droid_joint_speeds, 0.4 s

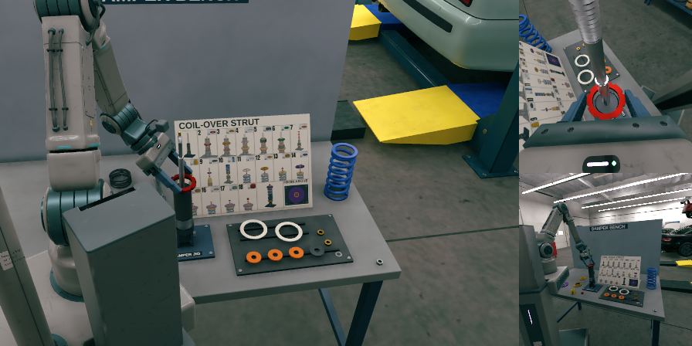R joints 26 32 -11 133 -57 46 -24, 231 -310 242, -55 -44 -71, -62 78 0, 70. Torso joints 591. Base. Camera -647 177 1053, 60 -51 -62, -61 -79 6

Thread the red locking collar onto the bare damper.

[-0.03, 0.22, -0.03, -0.02, -0.09, -0.14, 0.20, 0.42, 0.000, 0.000, 0.000, 0.000]
